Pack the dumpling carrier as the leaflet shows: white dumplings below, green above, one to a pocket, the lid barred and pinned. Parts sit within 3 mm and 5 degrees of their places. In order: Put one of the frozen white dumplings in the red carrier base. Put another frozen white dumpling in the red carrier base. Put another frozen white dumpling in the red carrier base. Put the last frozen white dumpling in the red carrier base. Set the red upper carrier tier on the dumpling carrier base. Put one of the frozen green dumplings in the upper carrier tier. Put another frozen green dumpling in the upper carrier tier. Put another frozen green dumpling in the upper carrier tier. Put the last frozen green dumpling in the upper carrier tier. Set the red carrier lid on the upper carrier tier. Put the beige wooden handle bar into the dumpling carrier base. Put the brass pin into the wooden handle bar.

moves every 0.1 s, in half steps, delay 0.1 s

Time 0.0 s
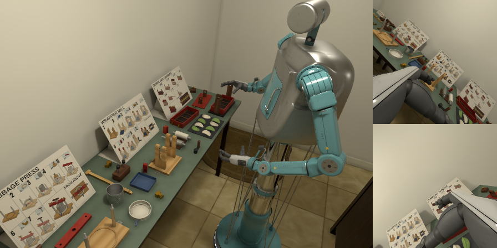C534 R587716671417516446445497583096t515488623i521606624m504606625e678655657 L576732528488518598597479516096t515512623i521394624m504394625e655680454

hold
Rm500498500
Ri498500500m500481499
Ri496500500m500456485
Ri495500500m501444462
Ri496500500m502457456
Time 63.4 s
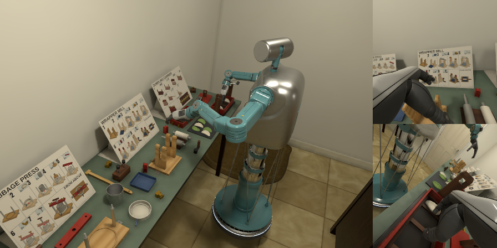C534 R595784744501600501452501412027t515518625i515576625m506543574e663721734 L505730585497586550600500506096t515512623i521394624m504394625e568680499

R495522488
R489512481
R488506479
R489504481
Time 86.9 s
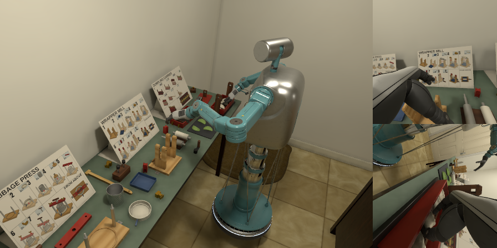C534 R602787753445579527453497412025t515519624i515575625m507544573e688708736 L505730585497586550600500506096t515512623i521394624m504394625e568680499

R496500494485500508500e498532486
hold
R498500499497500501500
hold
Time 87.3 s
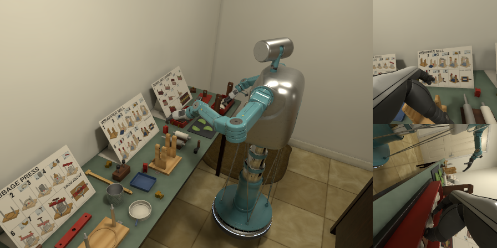C534 R601787752441578520453487413026t515518624i515575625m507544574e688712734 L505730585497586550600500506096t515512623i521394624m504394625e568680499

hold
hold
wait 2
R501500498
hold
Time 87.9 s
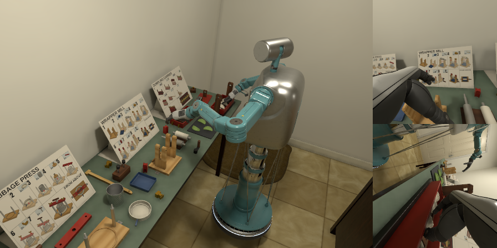C534 R600787752441578519453486413026t515518624i515575625m507544574e687712734 L505730585497586550600500506096t515512623i521394624m504394625e568680499

hold
hold
R499500497
R496500494
hold
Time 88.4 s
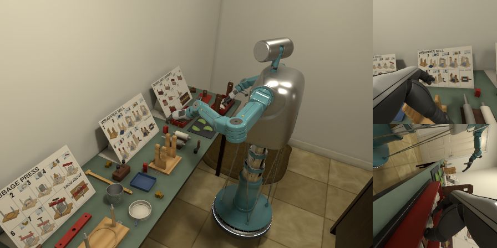C534 R600787751441578520453486413026t515518624i515575625m507544574e688712734 L505730585497586550600500506096t515512623i521394624m504394625e568680499

hold
hold
R500486500e509500496
R500472500501500498500t500503500i500498500e514492498
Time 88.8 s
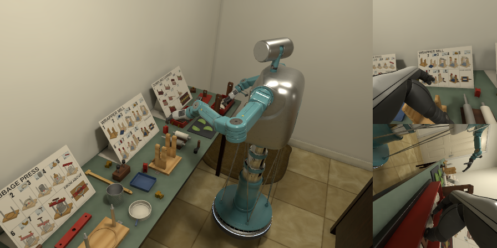C534 R600787751441578519453486413026t515518624i515575625m507544574e688712734 L505730585497586550600500506096t515512623i521394624m504394625e568680499

R503468499501500489500t500509500i500492500
R505470498501502476500t500512500i500489500
R509474500501502462500t500508500i500492500
R513480500500502455500t500507498i501493498
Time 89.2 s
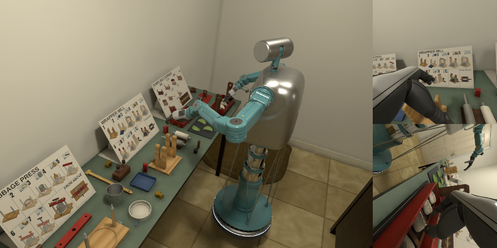C534 R601781750451585520451493413013t515527624i515567625m507544574e689706736 L505730585497586550600500506096t515512623i521394624m504394625e568680499

R515490501500502451500t500501500i500499500
R517496502499504448500t500501500i500498500
R516502504498504450500t501511497i502489497m500500498
R516506504499504453500t500500501i500500501m500500501
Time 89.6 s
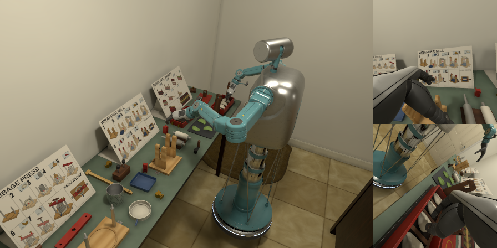C534 R607779751488597521451512414005t516532624i516561624m507544573e682701741 L505730585497586550600500506096t515512623i521394624m504394625e568680499

R515506505501504458500t500503500i500498500m500500501
R513508504501502467500t501509498i501492498m500500499
R508516502500502482500t500498501i500501501m499500500
R503524499i499504501
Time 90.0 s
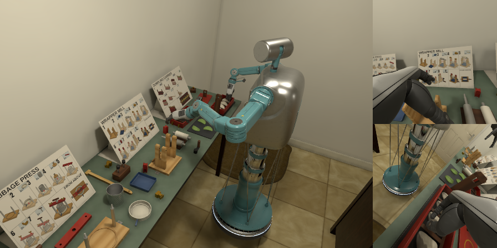C534 R610781751511597521453524415000t516539623i517554623m506544573e675705741 L505730585497586550600500506096t515512623i521394624m504394625e568680499

R501526498
R499524497m500500501
R498518499
R497512501
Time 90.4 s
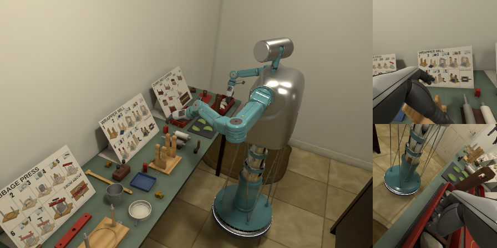C534 R610786751512597521453524415006t515532625i515561625m506544574e674708740 L505730585497586550600500506096t515512623i521394624m504394625e568680499

R496506500
R494500499
R496486500
R500472500
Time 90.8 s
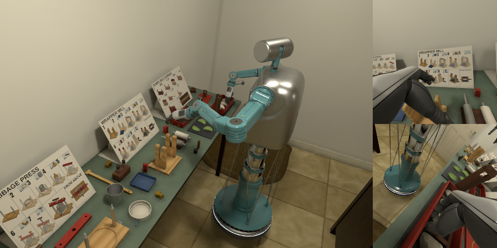C534 R609787751512597521453524415006t515532625i515562625m506544575e673709740 L505730585497586550600500506096t515512623i521394624m504394625e568680499

R500464500
R500466500
R500480500
hold
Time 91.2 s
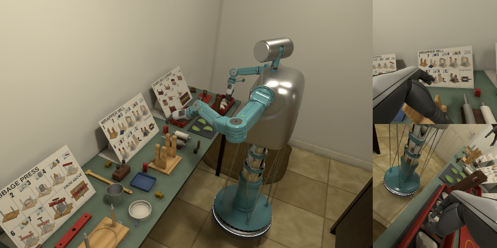C534 R609780751511597521453524415006t515532625i515562625m506544575e674706741 L505730585497586550600500506096t515512623i521394624m504394625e568680499

R500500500
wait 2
R497502496496500494500
R496502494493500487500
R496504491489500481500
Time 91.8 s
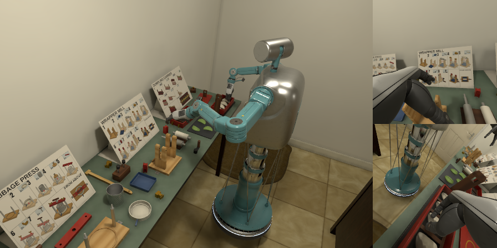C534 R609780751514597519454524415006t515532625i515562625m506544575e674706741 L505730585497586550600500506096t515512623i521394624m504394625e568680499

R495504488488502479500
R495504488489502477500
R495504488490502479500
R496512494493500487500
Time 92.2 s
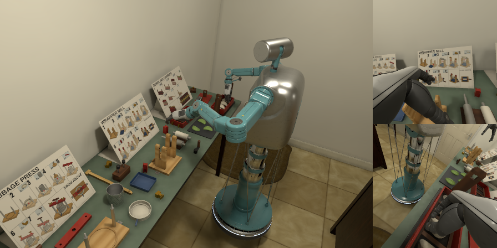C534 R609781748531595510457523413006t515532625i515562625m506544575e663711740 L505730585497586550600500506096t515512623i521394624m504394625e568680499

R499522497
R501526498500500500500
R500526500
R499520502
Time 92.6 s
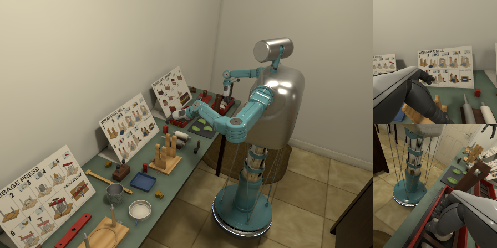C534 R609785747533594509457523413006t515532625i515562625m506544575e661713739 L505730585497586550600500506096t515512623i521394624m504394625e568680499

R498512504
R497506505
R497498505
R498484504
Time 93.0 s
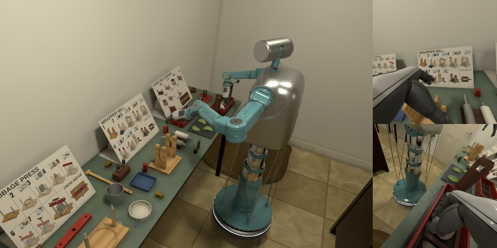C534 R608787748532594509457523413006t515532625i515562625m506544575e659715738 L505730585497586550600500506096t515512623i521394624m504394625e568680499

R499472502
R500466500
R500468500
R500478500
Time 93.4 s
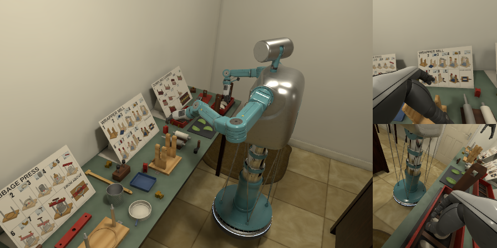C534 R608782748532594509457523413006t515532625i515562625m506544575e661713739 L505730585497586550600500506096t515512623i521394624m504394625e568680499

hold
hold
hold
R499482502501506503500t500495499i500505500
R495464506502512505500t500490499i500510500
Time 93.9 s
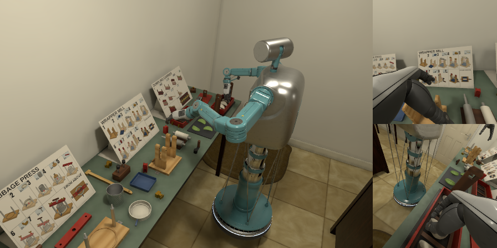C534 R608779748532594509457523413006t515532625i515562625m506544575e662711740 L505730585497586550600500506096t515512623i521394624m504394625e568680499

R489456517504530513500t500491500
R480460526507548521500e553462511
R477470533512558526500
R475482537515562528500
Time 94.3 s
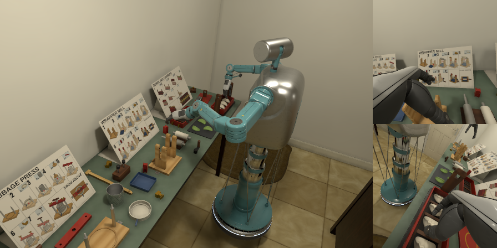C534 R605772751525597506438521425019t515523624i516571625m506544575e669706742 L505730585497586550600500506096t515512623i521394624m504394625e568680499

R477494538518564527500
R480502539522564522500
R487512540526564520500
R493520537527564518500
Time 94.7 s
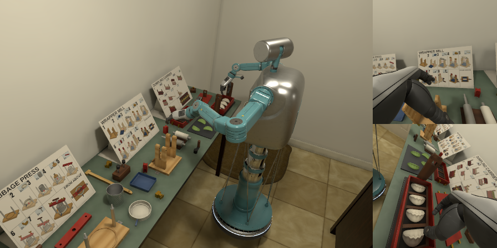C534 R599770761510599513406514469021t515522625i515571625m506544575e681697742 L505730585497586550600500506096t515512623i521394624m504394625e568680499

R504526529526560515500
R514528521528556512500
R525530513528554507500
R533528510529556505500
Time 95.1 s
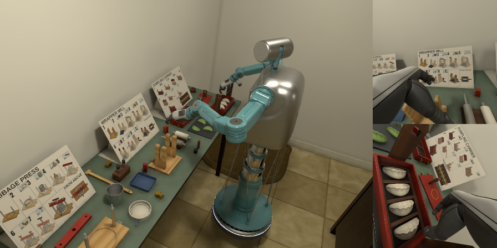C534 R601775767510595528401507513021t515522625i515571625m506544575e685697741 L505730585497586550600500506096t515512623i521394624m504394625e568680499

R533522505525550504500
R529516501521538504500
R520508501513522502500
R509504500505510498500
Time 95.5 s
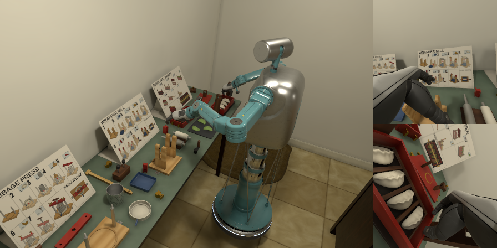C534 R607779768518591538409500542021t515522625i515571625m506544575e686702739 L505730585497586550600500506096t515512623i521394624m504394625e568680499

hold
R500500500500500500500
hold
hold
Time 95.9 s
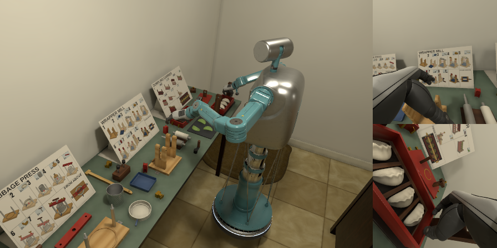C534 R609780768520590539411500546021t515522625i515571625m506544575e687703738 L505730585497586550600500506096t515512623i521394624m504394625e568680499

R499512502501500498500
R499524502
R499528502
R500526500
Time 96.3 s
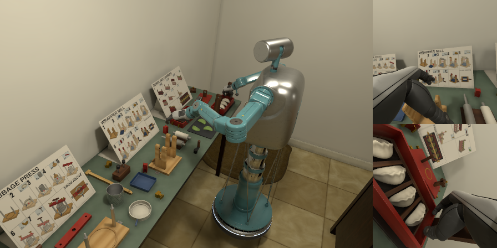C534 R609783768520590539411500546021t515522625i515571625m506544575e686707737 L505730585497586550600500506096t515512623i521394624m504394625e568680499

R500524500
R500520500
R499514497
R497508496
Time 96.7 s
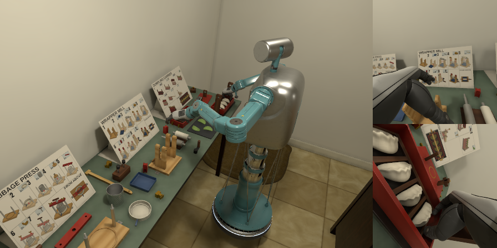C534 R609787768520590539411500546021t515522625i515571625m506544575e685710736 L505730585497586550600500506096t515512623i521394624m504394625e568680499

R498504495
R496500496
R497500496
hold
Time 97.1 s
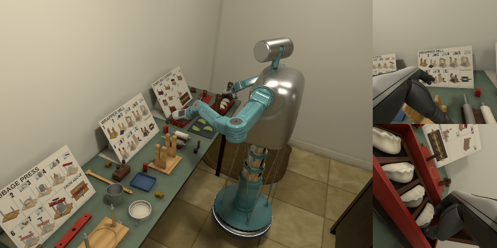C534 R608788767520590539411500546021t515522625i515571625m506544575e685711735 L505730585497586550600500506096t515512623i521394624m504394625e568680499

hold
Lt500495501i500505501m500506500
Lt500489501i500511501m500511500
Lt500489501i500512501m500512500
Lt500487500i500512500m500512500
